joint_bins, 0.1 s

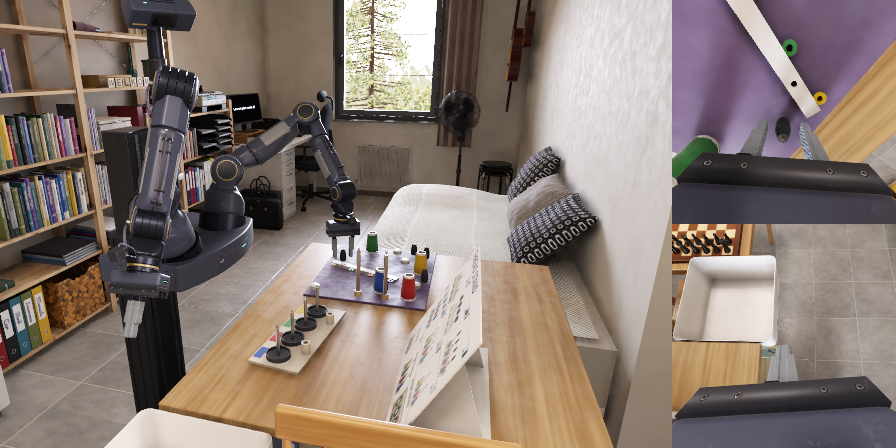R joints -11 27 -76 131 5 -5 26, 227 -542 955, 6 -53 -85, -99 -10 0, 0. L joints 25 49 23 103 -58 44 -22, 462 244 851, 0 0 -100, -86 -50 0, 46. Torso joints 575. Base. Camera 865 -1249 1465, -26 91 -31, 96 28 0

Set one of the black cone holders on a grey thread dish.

128 128 128 128 128 128 128 1 128 128 128 128 128 128 127 22 128 128 128 128
